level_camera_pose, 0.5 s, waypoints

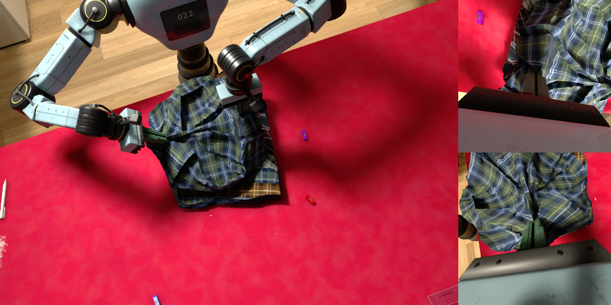R -287 964 516, 66 74 14, 20 1 -98, 3. L -52 944 580, 0 100 -2, -95 0 -31, 2. Camera 1108, -8 90 43, 100 9 0
R428741379566574514520501402003 L487736395500600498405500469002

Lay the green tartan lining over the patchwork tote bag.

R428764378565575512519500402000 L487756395501600499405500468000
